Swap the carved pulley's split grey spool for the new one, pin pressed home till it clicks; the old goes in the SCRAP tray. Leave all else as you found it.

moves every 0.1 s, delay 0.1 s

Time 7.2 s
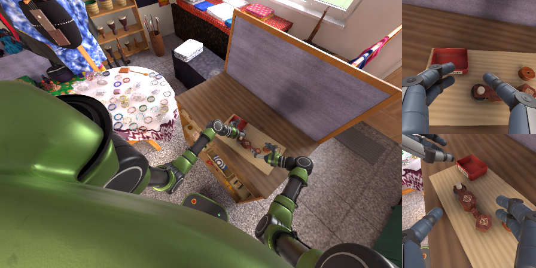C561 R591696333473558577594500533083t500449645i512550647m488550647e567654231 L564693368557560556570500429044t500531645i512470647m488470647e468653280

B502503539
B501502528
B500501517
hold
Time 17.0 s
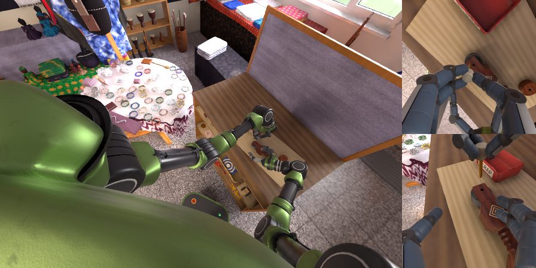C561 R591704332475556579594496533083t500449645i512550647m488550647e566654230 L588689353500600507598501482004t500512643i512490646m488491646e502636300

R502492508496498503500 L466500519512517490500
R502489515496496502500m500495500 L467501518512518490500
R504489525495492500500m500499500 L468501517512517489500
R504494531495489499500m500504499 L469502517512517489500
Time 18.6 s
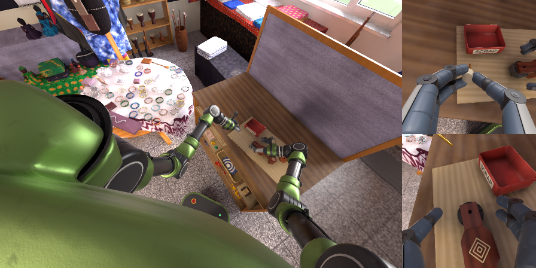C561 R593706347463564567588500548084t500449645i512550647m488550646e580646250 L559694374566568533548496412004t500512643i512491646m488491646e473649295

L493504506507510494500
L495502505505507495500
L497501502503504497500
L498501500502502499500
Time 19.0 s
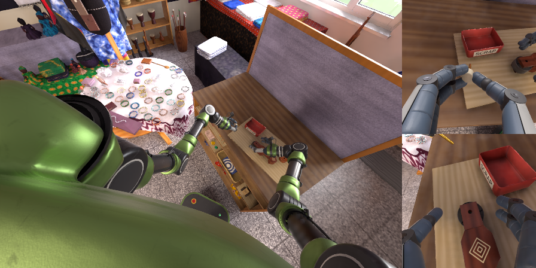C561 R593706346463564567588500548084t500449645i512550647m488550646e580646250 L558695376573561531539499408004t500512643i512491646m488491646e472648297

L499500499
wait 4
L499500499
hold
hold
R500505499t500509500i500492500m500491500
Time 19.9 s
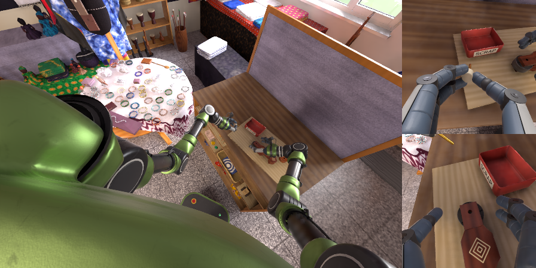C561 R593706347463564567588500548084t500449645i512550647m488550646e580646250 L557696376573561531538500408004t500512643i512491646m488491646e472648298

R500511499501499499500t500512500i500489500m500487500
R500515499t500512500i500488500
R499515498t500512500i500488500m500488500 Lt500475486
R499512499500500500500t500512500i500488500m500488500
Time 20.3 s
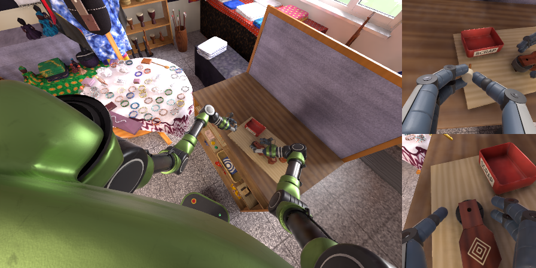C561 R593709347463564567587500549064t500459645i512541647m488540646e581646251 L557696376573561531538500408004t500512643i512491646m488491646e472648298

R499509499t500511500i500488500m500489500
Rt500508499i500494499m500494500
R500502499t500519494i500485496m500486496
Rt500526490i500480494m500480494
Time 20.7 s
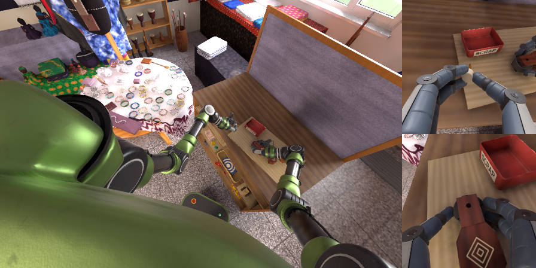C561 R593713347463564567587500549043t500470645i512530647m488530647e582645253 L557696376573561531538500408004t500512643i512491646m488491646e472648298

R500501499t500524491i500481494
Rt500524492i500481495m500480495
hold
Rt500523493
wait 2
R497500502
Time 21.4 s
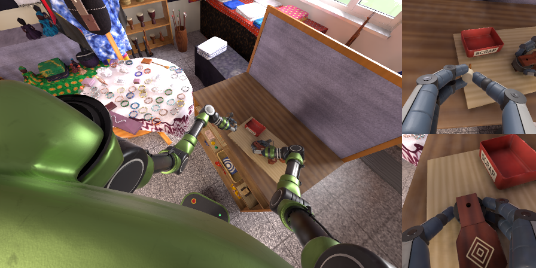C561 R594713347463564567587499549040t500472644i512529646m488529646e582645253 L557696376573561531538500408004t500512643i512491646m488491646e472648298

R494500505t500522493i500482495m500481495
R489500511
R486500515
R483500518
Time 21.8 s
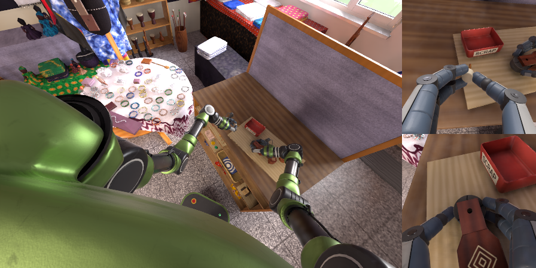C561 R591713350463564567587499549040t500472644i512529646m488529646e582644255 L557696376573561531538500408004t500512643i512491646m488491646e472648298

R482500519
R484499517
R487497514
R492489509
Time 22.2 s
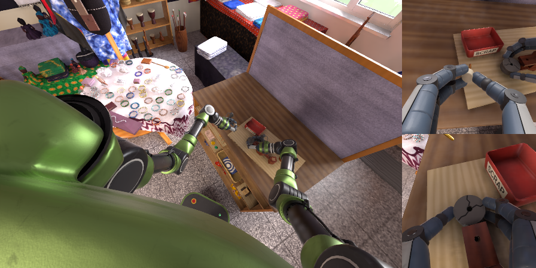C561 R586714355463564567587500549040t500472644i512529646m488529646e581643258 L557696376573561531538500408004t500512643i512491646m488491646e472648298

R496480505500501500500
R500470505499504500500
R503466508497508500500
R505473514495513500500
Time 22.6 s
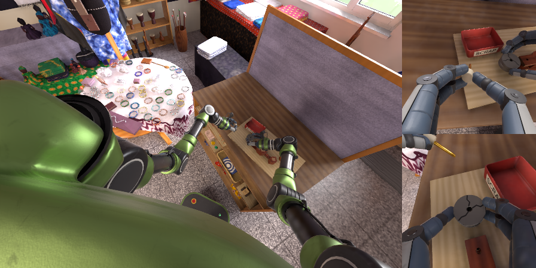C561 R585707358465565567589500546040t500472644i512529646m488529646e579643257 L557696376573561531538500408004t500512643i512491646m488491646e472648298

R507484518493517500500
R507494520492519500500
R508498521492519499500
R508499521492519499500
